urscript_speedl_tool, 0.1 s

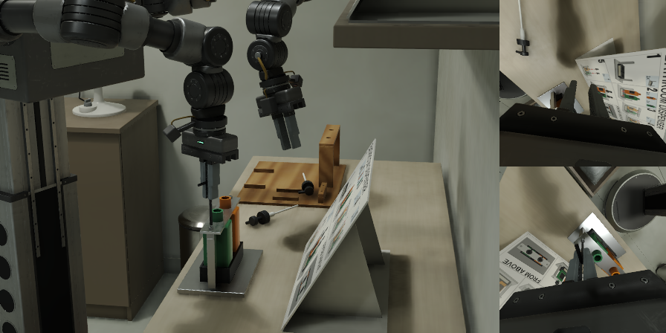R -84 516 1532, -1 100 0, -75 -1 66, 4. L 87 490 1792, 24 95 -19, 62 -30 -73, 23. Camera 733, 0 29 96, 100 1 0

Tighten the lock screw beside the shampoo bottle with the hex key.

speedl(in_tool([0.000, 0.000, 0.000, 0.00, 0.00, 0.00]), a=5) # right
rq_move(255) # right
speedl(in_tool([0.000, 0.000, 0.000, 0.00, 0.00, 0.00]), a=5) # left
rq_move(201) # left
